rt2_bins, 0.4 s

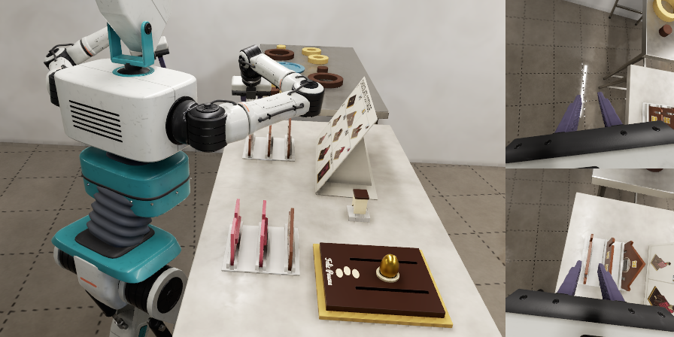R 570 -44 139, 34 17 -92, 48 -88 2, 40. L 507 322 218, 37 7 -93, 66 -72 21, 40. Base. Camera -719 -820 736, 76 45 -47, 52 -85 2

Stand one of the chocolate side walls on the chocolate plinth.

0 134 132 112 129 129 126 176 128 128 128 128 128 128 176 128 128 128
